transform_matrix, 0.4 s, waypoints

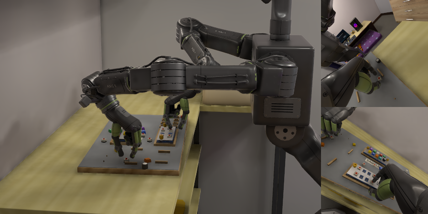R 349 -29 59, 1 13 -99, 100 0 1, 9, tips 15 30 125, 15 64 125, 7 43 73, -10 40 65, -22 40 57. L 466 230 47, 0 0 -100, 98 -22 0, 10, tips 15 -29 124, 16 -64 126, 6 -44 74, -10 -40 66, -22 -39 60. Base. Camera 174 1693 581, 13 -96 -26, -99 -13 0
right matrix: 0.003 1.000 0.011 0.349 0.991 -0.005 0.134 -0.029 0.134 0.010 -0.991 0.059; gripper: 0.009; thumb: 0.015 0.030 0.125; index: 0.015 0.064 0.125; middle: 0.007 0.043 0.073; ring: -0.010 0.040 0.065; little: -0.022 0.040 0.057
left matrix: 0.222 0.975 -0.001 0.466 0.975 -0.222 0.001 0.230 0.000 -0.001 -1.000 0.047; gripper: 0.010; thumb: 0.015 -0.029 0.124; index: 0.016 -0.064 0.126; middle: 0.006 -0.044 0.074; ring: -0.010 -0.040 0.066; little: -0.022 -0.039 0.060
base: 0.000 0.000 0.000

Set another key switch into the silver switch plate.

right matrix: 0.004 1.000 0.002 0.349 0.991 -0.005 0.134 -0.029 0.134 0.001 -0.991 0.050; thumb: 0.015 0.029 0.124; ring: -0.010 0.040 0.066; little: -0.021 0.040 0.059
left matrix: 0.223 0.975 -0.001 0.466 0.975 -0.223 0.002 0.232 0.001 -0.002 -1.000 0.034; gripper: 0.001; thumb: 0.015 -0.035 0.124; index: 0.016 -0.057 0.126; ring: -0.010 -0.041 0.066; little: -0.021 -0.039 0.059
